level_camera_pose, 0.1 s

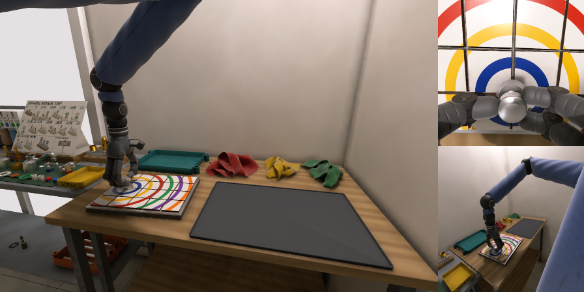R -343 341 677, -1 100 0, -17 0 -98, 20, tips 0 -23 158, 15 20 160, -15 19 159. Base. Camera 390, 0 29 96, 100 1 0
R414585419499600500483500402020t500500500i500500500m500500500 B500500500

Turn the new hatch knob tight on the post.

R414586419500600500443500418005t500513494i500489495m500491496
